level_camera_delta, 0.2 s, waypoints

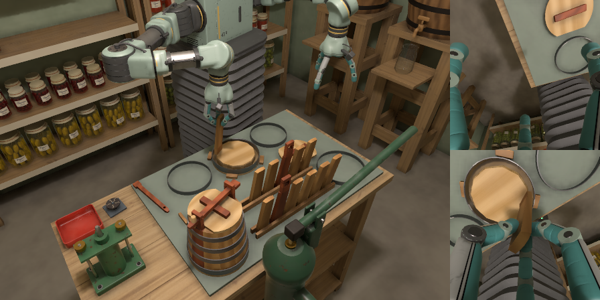R -48 661 930, -5 100 2, -88 -5 48, 9, tips 0 -17 146, 8 6 144, -8 6 144. L 343 580 1060, 0 100 0, -69 0 -73, 142, tips 0 82 147, 71 -41 147, -71 -41 147. Base. Camera 856, -3 65 76, 100 4 0

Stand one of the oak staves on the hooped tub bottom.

R491502535501492499491t500514493i499490497m500490497 L500499500500500500500 B500500500
